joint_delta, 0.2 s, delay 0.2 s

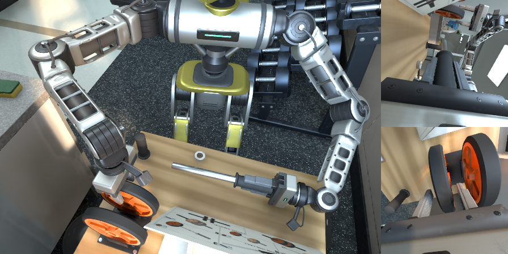R joints 92 40 -92 87 -89 89 -32, 502 -199 155, 0 0 -100, 98 -18 0, 52. L joints 36 45 -55 75 153 -75 -19, 420 123 99, -13 -99 1, -2 2 100, 32. Torso joints 409. Base. Camera 773 -6 763, -63 -6 -78, -11 99 1

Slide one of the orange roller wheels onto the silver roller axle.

R500500500500500500500449 L499499501499502499499490 B500500500
